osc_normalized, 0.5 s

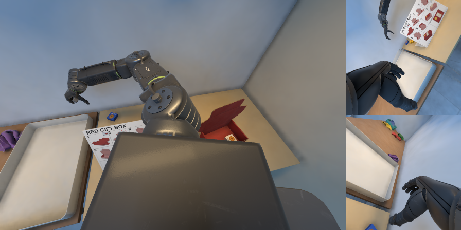R 610 -462 1061, 7 -13 -99, 100 2 7, 67, tips 13 -1 105, 18 79 105, 4 79 105, -11 80 102, -23 80 90. L 601 200 1122, 24 2 -97, -6 100 1, 67, tips 13 1 104, 18 -79 105, 3 -79 105, -11 -80 102, -23 -79 90. Base. Head -85 55. Camera 61 -73 1562, 5 -57 -82, -100 -9 0

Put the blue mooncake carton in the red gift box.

[-0.154, -0.406, -0.503, 0.000, 0.000, -0.238, -0.67, 0.000, 0.000, 0.000, 0.000, 0.000, 0.000, 0.000, 0.000, 0.000, 0.000, 0.000, 0.000, 0.000, 0.000, 0.000, 0.000, 0.000, 0.000, 0.000, 0.000, 0.000, -0.68, 0.000, 0.000, 0.000, 0.000, 0.000, 0.000, 0.000, 0.000, 0.000, 0.000, 0.000, 0.000, 0.000, 0.000, 0.000, 0.000, 0.000, 0.000, 0.000, 0.000]
